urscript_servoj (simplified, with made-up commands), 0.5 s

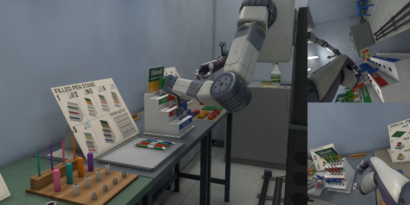R joints 15 97 -56 129 -119 -6 -103, 390 -250 1072, 5 82 -57, 99 -11 -8, 30, tips 15 24 124, 24 69 126, 7 69 125, -10 40 66, -22 39 60. L joints 4 43 -32 113 -80 49 38, 414 65 981, 64 -62 -45, 68 73 -3, 0, tips 15 -35 125, 16 -58 126, 6 -43 72, -10 -41 64, -22 -39 57. Torso joints 845. Base. Camera -65 1373 1221, 41 -89 -17, -91 -42 -1
right: servoj([0.2568, 1.6944, -0.9831, 2.2519, -2.0798, -0.1042, -1.8039])
right: rq_move(175)
right: set_thumb([0.015, 0.024, 0.124])
right: set_index([0.024, 0.069, 0.126])
right: set_middle([0.007, 0.069, 0.125])
right: set_ring([-0.010, 0.040, 0.066])
right: set_little([-0.022, 0.039, 0.060])
left: servoj([0.0775, 0.7445, -0.5584, 1.9710, -1.3980, 0.8533, 0.6719])
left: rq_move(254)
left: set_thumb([0.015, -0.035, 0.125])
left: set_index([0.016, -0.058, 0.126])
left: set_middle([0.006, -0.043, 0.072])
left: set_ring([-0.010, -0.041, 0.064])
left: set_little([-0.022, -0.039, 0.057])
set_torso([0.845])
set_base([0.000, 0.000, 0.0000])

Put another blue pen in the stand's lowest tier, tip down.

right: servoj([0.2555, 1.6941, -0.9814, 2.2514, -2.0814, -0.1038, -1.8019])
right: rq_move(173)
right: set_thumb([0.015, 0.023, 0.125])
right: set_little([-0.021, 0.039, 0.060])
left: servoj([0.0716, 0.7009, -0.5842, 1.8702, -1.3822, 0.8672, 0.5910])
left: rq_move(255)
left: set_thumb([0.015, -0.039, 0.124])
left: set_index([0.016, -0.054, 0.125])
left: set_middle([0.006, -0.043, 0.071])
left: set_ring([-0.010, -0.041, 0.063])
set_base([0.000, 0.000, -0.0001])
